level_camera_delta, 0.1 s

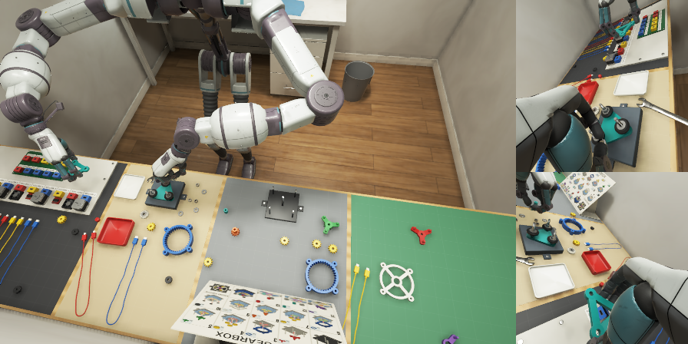R -747 846 559, 0 100 0, 46 0 -89, 68, tips 21 13 153, 30 100 155, 6 101 155. L -363 886 517, 1 100 0, 87 -1 50, 0, tips 24 -42 133, 27 -70 135, 9 -55 79. Base. Camera 984, -4 85 52, 100 4 0

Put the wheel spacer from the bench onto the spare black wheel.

R500500500500500500485t501520498i499487499m500494499 L470500506501519501499t501494498i501506497m500500500 B500500500
